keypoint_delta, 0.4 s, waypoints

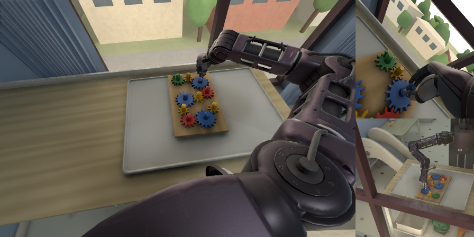R 104 401 479, 1 100 1, -30 0 95, 14, tips 13 24 105, 20 49 105, 5 51 106, -8 35 49, -18 34 44. Base. Camera 495, 0 86 52, 100 0 0

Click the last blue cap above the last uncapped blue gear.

R501503501496499511503500487t500509498i499496499m500496498r500500500l501499501 B500500500
